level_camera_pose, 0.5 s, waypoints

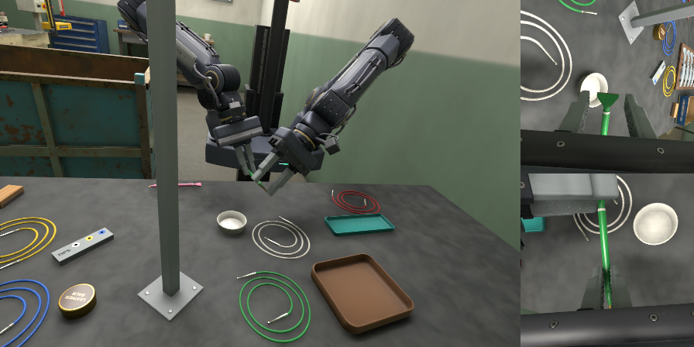R 12 316 607, 39 87 -29, -89 28 -35, 8. L 49 304 525, -58 71 -40, -72 -68 -14, 42. Camera 428, 6 47 88, 99 -13 0
R503579402539587471411528465008 L512576381442571460428432486042

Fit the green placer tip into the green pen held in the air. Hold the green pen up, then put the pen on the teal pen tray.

R503579402539587471411528465000 L514575380441570459428432486070
